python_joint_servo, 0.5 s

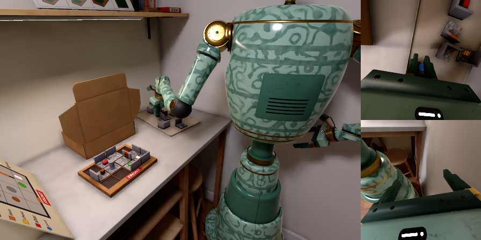R joints -61 31 -4 116 121 -28 51, 112 -198 878, 55 65 -53, 83 -48 27, 110. L joints -21 21 39 109 53 -100 58, 235 568 903, 19 27 -94, 81 -59 0, 16. Torso joints 463. Base. Camera -834 234 1411, 88 16 -45, 17 -98 -1
right.servo_j([-1.060, 0.540, -0.070, 2.021, 2.114, -0.494, 0.885])
right.gripper.move(0.110)
left.servo_j([-0.366, 0.368, 0.675, 1.896, 0.921, -1.740, 1.010])
left.gripper.move(0.016)
torso.move(0.463)
base.move(0.000, 0.000, 0.000)

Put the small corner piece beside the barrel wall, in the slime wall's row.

left.servo_j([-0.237, 0.437, 0.524, 1.781, 0.877, -1.649, 0.890])
